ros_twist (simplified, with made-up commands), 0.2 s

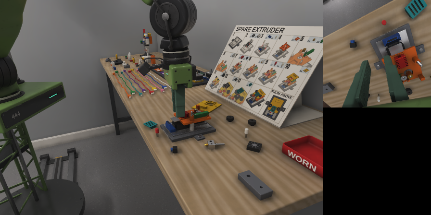R 772 -124 77, 1 0 -100, -35 94 0, 26. Base. Camera 846 -644 317, -21 90 -38, 98 20 -7

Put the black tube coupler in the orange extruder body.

twist: {linear: {x: -0.015, y: -0.183, z: -0.108}, angular: {x: -0.03, y: 0.02, z: -0.61}}
gripper: {position: 0.026}
cmd_vel: {linear: {x: 0.000, y: 0.000}, angular: {z: 0.00}}
